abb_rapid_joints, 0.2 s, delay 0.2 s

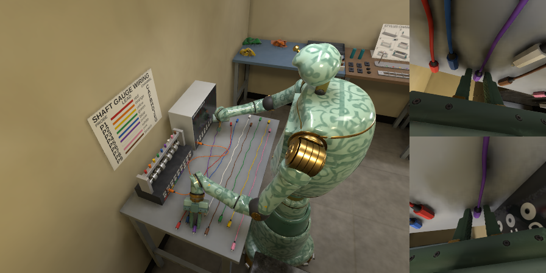R joints 42 23 -49 66 36 -104 131, 557 -340 16, 28 -57 -77, 90 43 1, 23. L joints 17 12 -8 86 29 -141 155, 396 407 16, -16 63 -76, -97 -23 1, 23. Torso joints 424. Base. Camera 121 799 1014, 32 -65 -68, -92 -40 -5
T_ROB_R: MoveAbsJ [41.9,22.7,-48.9,66.4,35.6,-104.3,130.7], vmax, fine, tool0;
T_ROB_R: g_MoveTo 22.8;
T_ROB_L: MoveAbsJ [16.9,12.3,-8.0,86.1,28.6,-141.1,155.1], vmax, fine, tool0;
T_ROB_L: g_MoveTo 22.7;
Set_torso [424.1];
Set_base [0.0,0.0,0.0];

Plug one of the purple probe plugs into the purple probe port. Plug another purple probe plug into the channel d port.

T_ROB_R: MoveAbsJ [42.0,22.8,-48.9,66.3,35.6,-104.0,130.5], vmax, fine, tool0;
T_ROB_R: g_MoveTo 0.0;
T_ROB_L: MoveAbsJ [16.7,12.3,-8.0,86.2,28.5,-141.0,155.0], vmax, fine, tool0;
T_ROB_L: g_MoveTo 0.0;
Set_base [-0.1,0.0,0.0];
